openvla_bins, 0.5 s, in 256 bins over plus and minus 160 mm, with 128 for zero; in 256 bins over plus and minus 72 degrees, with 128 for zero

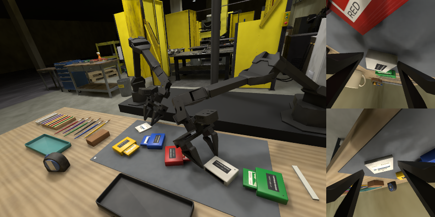R -72 60 713, -44 90 3, 55 30 -78, 66. L 143 157 454, 47 87 -16, 80 -34 49, 66. Camera 1232, -13 -89 -43

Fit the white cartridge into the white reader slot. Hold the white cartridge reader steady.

128 139 132 128 128 128 255 128 128 128 128 128 128 254
